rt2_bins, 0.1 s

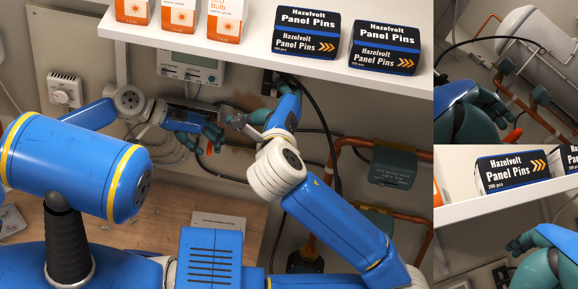R 378 -281 646, 73 51 -45, 65 -72 24, 96, tips 15 -12 123, 21 106 124, 4 106 125. L 587 -198 300, 7 -51 -86, 9 86 -50, 30, tips 15 -24 125, 23 -69 126, 6 -69 125. Camera -590 -215 1515, 70 0 -71, 6 -100 6

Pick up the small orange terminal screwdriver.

0 128 128 128 128 128 128 0 128 128 128 128 128 128 128 128 128 128 128 128 128 128 128 176 128 128 128 128 128 128 128 128 128
